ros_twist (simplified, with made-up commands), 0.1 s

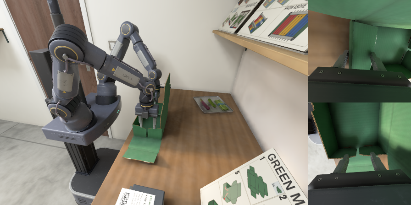R 441 -121 912, 1 0 -100, 100 0 1, 60. L 435 100 881, 5 -19 -98, -1 -98 19, 60. Base. Camera 593 -679 1381, -18 85 -50, 98 21 0

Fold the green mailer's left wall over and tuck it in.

right_twist: {linear: {x: 0.000, y: -0.005, z: -0.001}, angular: {x: 0.00, y: 0.00, z: 0.00}}
right_gripper: {position: 0.060}
left_twist: {linear: {x: 0.001, y: -0.011, z: -0.006}, angular: {x: 0.20, y: -0.10, z: 0.04}}
left_gripper: {position: 0.060}
cmd_vel: {linear: {x: 0.000, y: 0.000}, angular: {z: 0.00}}
